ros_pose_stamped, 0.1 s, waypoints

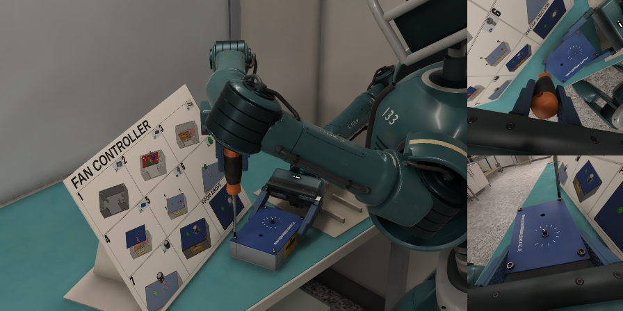R 333 -33 879, 22 89 -39, 97 -24 0, 100. L 400 48 1059, 0 0 -100, -95 -31 0, 33. Base. Camera 42 1240 1783, 25 -83 -49, -96 -27 -2
right_pose: {position: {x: 0.3335, y: -0.0334, z: 0.8792}, orientation: {x: -0.658, y: -0.514, z: -0.433, w: 0.339}}
right_gripper: {position: 0.1000}
left_pose: {position: {x: 0.3999, y: 0.0482, z: 1.0594}, orientation: {x: -0.808, y: 0.589, z: 0.001, w: 0.001}}
left_gripper: {position: 0.0327}
base: {forward: 0.0000, left: 0.0000, turn_left: 0.000}

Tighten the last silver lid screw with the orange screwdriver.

right_pose: {position: {x: 0.3332, y: -0.0329, z: 0.8796}, orientation: {x: -0.657, y: -0.515, z: -0.433, w: 0.339}}
right_gripper: {position: 0.0900}
left_pose: {position: {x: 0.3986, y: 0.0484, z: 1.0564}, orientation: {x: -0.540, y: 0.841, z: 0.001, w: -0.008}}
left_gripper: {position: 0.0000}
base: {forward: 0.0001, left: 0.0001, turn_left: 0.000}
